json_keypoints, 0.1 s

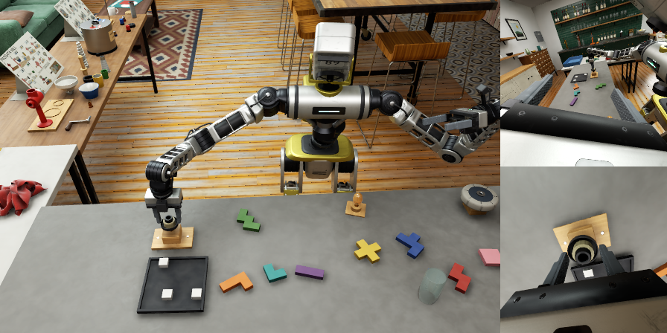R 473 -542 106, 0 0 -100, -5 100 0, 57. L 333 295 405, 24 -97 -7, -88 -19 -43, 110. Base. Camera 1375 -178 1088, -77 -7 -64, -7 100 -3
{"right": {"points": [472.5, -542.1, 226.2, 474.7, -580.9, 106.3, 470.8, -503.7, 106.2]}, "left": {"points": [304.5, 411.4, 413.3, 275.8, 283.0, 377.0, 390.7, 307.3, 432.6]}, "base": [0.0, 0.0, 0.000]}

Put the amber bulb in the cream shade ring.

{"right": {"points": [471.9, -537.4, 247.2, 475.6, -577.1, 126.8, 467.8, -495.2, 127.7]}, "left": {"points": [304.4, 411.5, 413.3, 275.7, 283.2, 377.0, 390.6, 307.5, 432.7]}, "base": [0.1, 0.0, 0.000]}
